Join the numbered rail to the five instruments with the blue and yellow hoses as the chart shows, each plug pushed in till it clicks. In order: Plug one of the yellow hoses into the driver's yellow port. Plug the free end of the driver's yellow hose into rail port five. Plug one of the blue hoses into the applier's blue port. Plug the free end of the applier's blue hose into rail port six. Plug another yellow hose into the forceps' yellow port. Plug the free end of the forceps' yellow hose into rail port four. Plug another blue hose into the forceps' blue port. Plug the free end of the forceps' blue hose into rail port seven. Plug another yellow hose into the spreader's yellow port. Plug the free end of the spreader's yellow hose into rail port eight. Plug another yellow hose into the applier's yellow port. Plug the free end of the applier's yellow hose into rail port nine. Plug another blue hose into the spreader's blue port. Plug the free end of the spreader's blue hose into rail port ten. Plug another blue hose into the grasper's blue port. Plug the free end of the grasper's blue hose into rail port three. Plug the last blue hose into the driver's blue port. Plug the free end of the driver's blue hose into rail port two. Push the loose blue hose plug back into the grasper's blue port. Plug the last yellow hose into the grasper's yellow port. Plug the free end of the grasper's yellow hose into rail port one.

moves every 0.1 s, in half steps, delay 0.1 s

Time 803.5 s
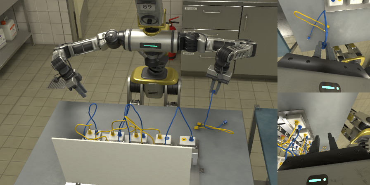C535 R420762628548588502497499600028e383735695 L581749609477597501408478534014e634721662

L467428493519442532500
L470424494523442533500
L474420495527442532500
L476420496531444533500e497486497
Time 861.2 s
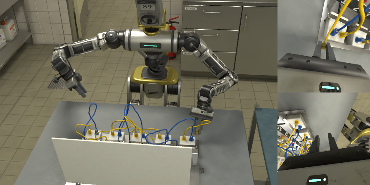C535 R420762628548588502497499600028e383735695 L562795586470584455405478521015e618769667

L502424478489552510500
L502432461486556513500
L501444440481558516500
L494458426478558515500
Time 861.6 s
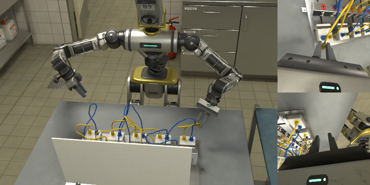C535 R420762628548588502497499600028e383735695 L562780578446576464424474560015e619763659

L482474419473554516500
L472482418471552517500
L460490422470550519500
L453496426468546519500
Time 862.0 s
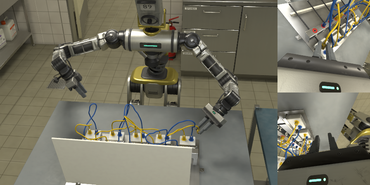C535 R420762628548588502497499600028e383735695 L556775560424560477459482589015e606762641

L452504436471540517500
L458510448473532516500
L468516463481522511500
L481524479488514507500
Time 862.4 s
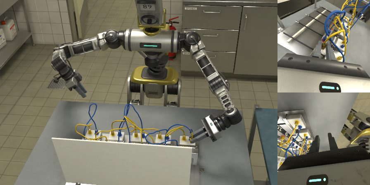C535 R420762628548588502497499600028e383735695 L547776548412546488484497599015e591754627

L490524491493508502500
L497522497
L500514500
L502510501
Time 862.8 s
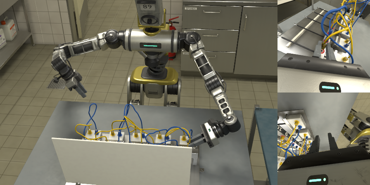C535 R420762628548588502497499600028e383735695 L545780547411545489488500599015e587752624

hold
hold
hold
hold
L500504500501500496500
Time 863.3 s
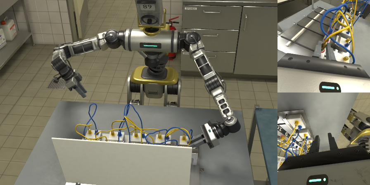C535 R420762628548588502497499600028e383735695 L546781547411545489488499599015e587752624

L500508500502500494500
L500508500502500494500
L500510500
L500510500
